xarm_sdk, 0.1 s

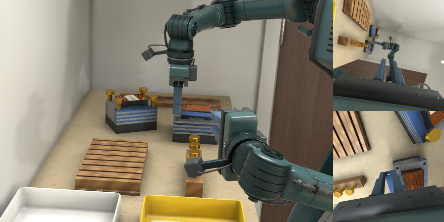R 410 -221 104, 1 0 -100, -17 -99 -1, 19. L 410 212 219, 9 -100 1, 1 1 100, 17. Base. Camera 646 1118 553, -15 -94 -32, -99 14 5
right.set_servo_cartesian([410.4, -221.4, 103.9, -179.7, -0.4, -9.9])
right.set_gripper_position(150)
left.set_servo_cartesian([410.3, 212.2, 219.3, 89.6, 0.7, 5.4])
left.set_gripper_position(131)
base.move(0.0, 0.0, 0.0)

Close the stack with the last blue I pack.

right.set_servo_cartesian([408.4, -232.9, 94.9, -179.7, -0.3, -9.9])
right.set_gripper_position(75)
left.set_servo_cartesian([410.3, 212.1, 219.3, 89.6, 0.7, 5.4])
base.move(0.1, 0.0, 0.0)
